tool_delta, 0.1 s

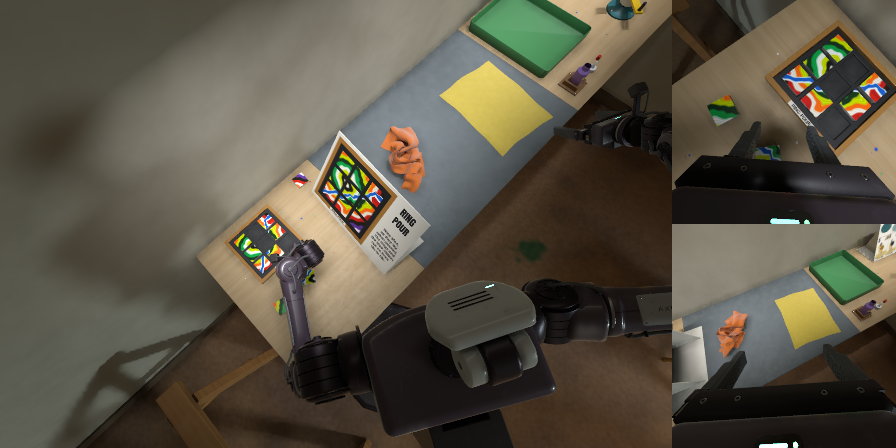R 590 809 536, -23 73 64, 94 -2 35, 110. L -213 1167 241, -44 90 1, 0 -1 100, 64. Base. Camera 1251, -5 95 32, 100 5 0

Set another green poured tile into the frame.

R500500500500500500500 L470487494508499485500 B500500500
